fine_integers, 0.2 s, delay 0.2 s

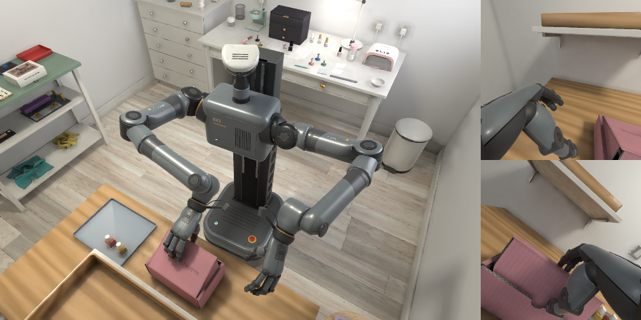R 599 70 115, 34 -2 -94, 93 -9 35, 66, tips 16 6 124, 27 88 125, 6 89 124, -16 86 121. L 598 303 169, 32 -53 -78, -86 -51 -1, 76, tips 16 -1 124, 28 -93 125, 6 -93 124, -17 -93 121. Base. Camera 929 439 1047, -60 -30 -74, -45 89 0
59907,6958,11454,21221,19260,3524,6567,1577,630,12365,2734,8827,12480,560,8868,12447,-1611,8628,12106,59785,30261,16933,23403,-13388,8274,7583,1637,-70,12380,2779,-9297,12487,560,-9309,12444,-1673,-9306,12087,0,0,0

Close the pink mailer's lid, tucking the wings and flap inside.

58833,7088,10997,22408,20330,1751,7361,1578,125,12367,2750,9284,12474,560,9364,12437,-1620,9220,12106,59819,30251,16926,23404,-13387,8267,7647,1653,-76,12358,2739,-9320,12484,560,-9328,12445,-1677,-9359,12096,-3,0,3
